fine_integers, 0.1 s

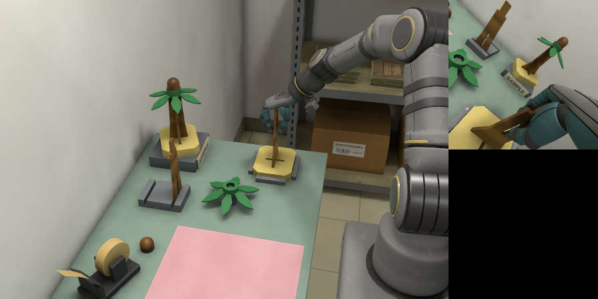R 365 -394 880, 3 -1 -100, 99 -11 3, 11, tips 12 26 104, 17 48 107, 3 50 105. Base. Camera 205 640 1586, 22 -78 -59, -97 -25 -3
36520,-39427,87951,23154,20796,241,1070,1213,2579,10447,1749,4794,10692,338,5024,10463,0,0,0

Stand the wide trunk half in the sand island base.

36468,-39457,90723,23144,20795,228,4237,1213,879,10447,1749,6694,10592,338,6724,10563,2,-1,0
